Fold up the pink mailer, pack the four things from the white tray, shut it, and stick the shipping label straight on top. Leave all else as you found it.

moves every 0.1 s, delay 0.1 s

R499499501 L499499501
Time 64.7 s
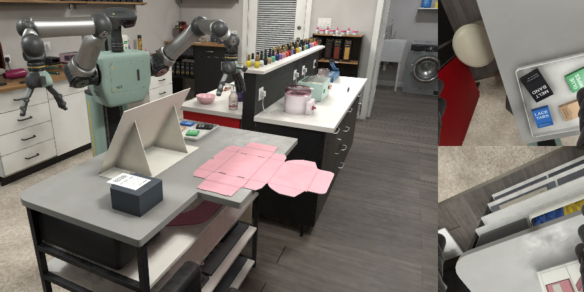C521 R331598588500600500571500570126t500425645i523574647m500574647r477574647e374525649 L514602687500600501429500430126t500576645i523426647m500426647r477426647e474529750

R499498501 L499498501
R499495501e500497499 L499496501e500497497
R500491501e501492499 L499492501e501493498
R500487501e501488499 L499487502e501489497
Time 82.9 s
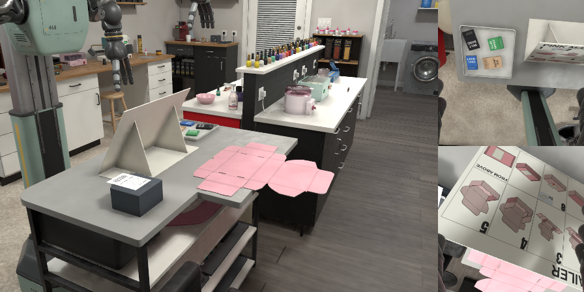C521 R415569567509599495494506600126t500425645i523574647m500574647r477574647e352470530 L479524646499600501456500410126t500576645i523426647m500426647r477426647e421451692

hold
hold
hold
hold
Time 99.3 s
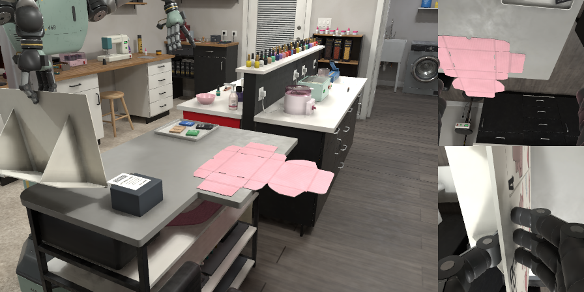C521 R360572523500599488545510589000t500492644i523508645m500508646r477508646e295484506 L461546660533593483545500589126t500576645i523426647m500426647r477426647e419474742

R500498501
Rt500516492m500488494r500490496
hold
hold
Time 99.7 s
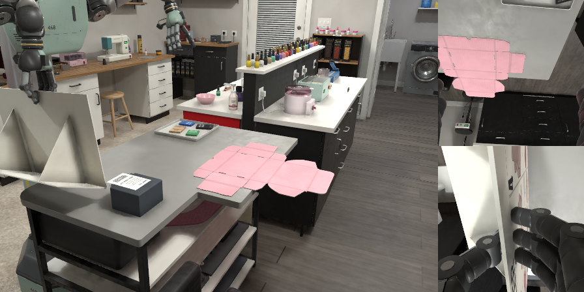C521 R361572523500599488545510589000t500492644i523508645m500508645r477508646e295484506 L461546660533593483545500589126t500576645i523426647m500426647r477426647e419474742

R502505503500500501500
R504513504501500503500
R504515502501500503500
R501513499501500502500
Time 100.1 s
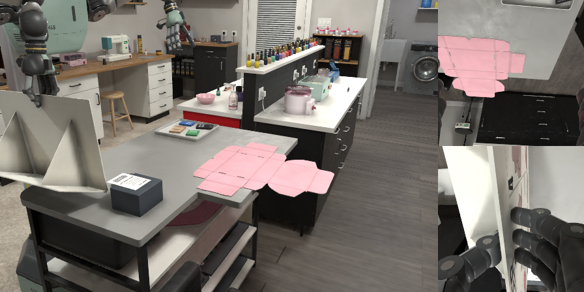C521 R362577524497599489545511589000t500492644i523508645m500508645r477508646e300484506 L461546660533593483545500589126t500576645i523426647m500426647r477426647e419474742

R496509494
R491506487500500501500
R489504483499500501500
R489504481
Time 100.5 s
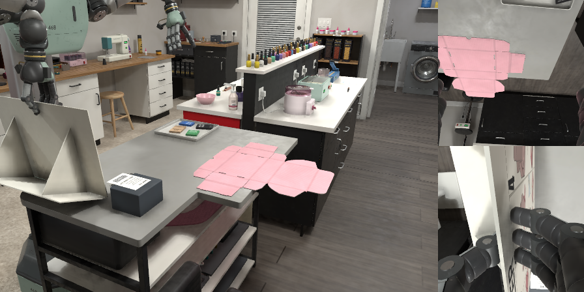C521 R359581519495599490544511589000t500492644i523508645m500508645r477508646e298487506 L461546660533593483545500589126t500576645i523426647m500426647r477426647e419474743

R490504480
R490505480499500500500
R490507481498500501500
R490509481e494503500
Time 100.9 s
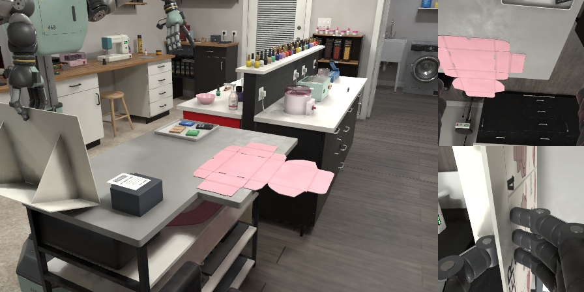C521 R355583510495599489544512589000t500491644i523507645m500507645r477508645e292491505 L461546660533593483545500589126t500576645i523426647m500426647r477426647e419474742

R490511482i500492497m500490496r500492497
R491512484
R492512488499500500500t500519490i500495498m500493497r500494498
R493512490
